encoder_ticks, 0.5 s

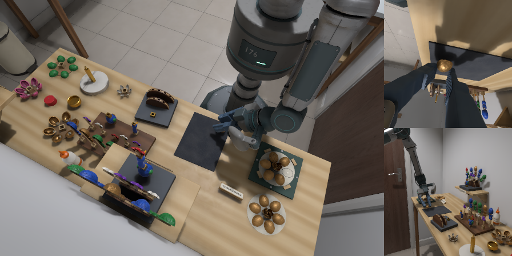R joints -20 54 109 116 -47 -15, 529 11 43, 12 -66 -74, 99 7 9, 25. Torso joints 244. Base. Camera 872 79 699, -40 -20 -89, -49 87 3
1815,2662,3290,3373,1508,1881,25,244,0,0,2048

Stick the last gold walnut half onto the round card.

1783,2574,3390,3225,1552,1877,19,244,0,0,2048
